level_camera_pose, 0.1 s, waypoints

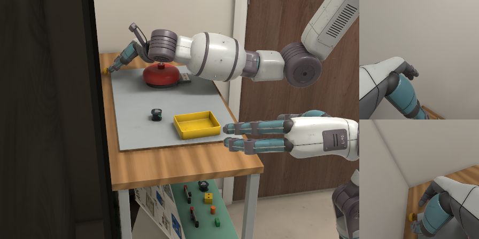R -215 642 1466, -77 62 12, 16 1 99, 27, tips 21 25 153, 22 91 155, 8 54 93. L 148 441 725, -63 33 70, 77 16 61, 119, tips 21 13 152, 30 -130 154, 6 -130 154. Base. Camera 684, 0 51 86, 100 0 0
R446661616423562512516501599027t500500500i500500500m500500500 L537610431437533570577516561119t500500500i500500500m500500500 B500500500

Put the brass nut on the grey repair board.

R445662617423562512516501599024t500504500i500497500
